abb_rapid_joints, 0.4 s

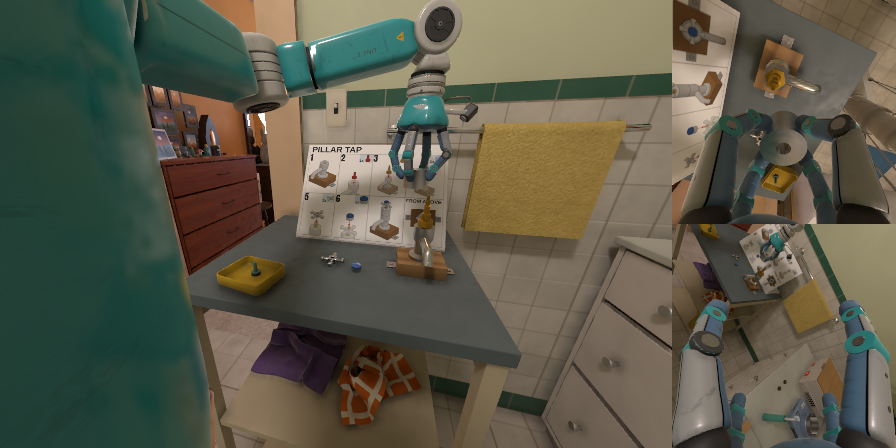R joints 34 74 26 106 -56 86 -114, 382 -349 473, 42 81 -40, 91 -41 11, 126, tips 0 -73 123, 72 0 123, 0 72 123, -72 0 123. L joints 72 64 -53 89 -89 102 -34, 503 339 215, -1 -1 -100, 28 -96 0, 35, tips 0 24 122, 24 0 123, 0 -25 123, -25 0 123. Torso joints 452. Head 55 19. Camera 131 76 267, 55 77 -33, 81 -58 0
T_ROB_R: MoveAbsJ [33.6,73.9,25.8,105.8,-55.9,86.3,-114.1], vmax, fine, tool0;
T_ROB_R: g_MoveTo 126.1;
T_ROB_R: Set_thumb [0.0,-72.6,123.2];
T_ROB_R: Set_index [72.4,0.0,123.3];
T_ROB_R: Set_middle [0.0,72.4,123.3];
T_ROB_R: Set_ring [-72.4,0.0,123.3];
T_ROB_L: MoveAbsJ [72.2,64.3,-52.7,89.2,-89.3,102.0,-33.8], vmax, fine, tool0;
T_ROB_L: g_MoveTo 35.5;
T_ROB_L: Set_thumb [0.0,23.8,122.5];
T_ROB_L: Set_index [24.4,0.0,122.5];
T_ROB_L: Set_middle [0.0,-25.1,122.7];
T_ROB_L: Set_ring [-24.5,0.0,122.8];
Set_torso [451.9];
Set_head [54.6,19.5];

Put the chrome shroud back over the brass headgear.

T_ROB_R: MoveAbsJ [33.6,73.9,25.8,105.7,-55.8,86.3,-114.2], vmax, fine, tool0;
T_ROB_L: MoveAbsJ [73.3,57.3,-55.6,77.9,-93.8,99.5,-40.2], vmax, fine, tool0;
T_ROB_L: g_MoveTo 20.5;
T_ROB_L: Set_thumb [0.0,9.1,115.7];
T_ROB_L: Set_index [3.0,0.0,112.6];
T_ROB_L: Set_middle [0.0,-2.8,112.3];
T_ROB_L: Set_ring [-2.3,0.0,112.0];
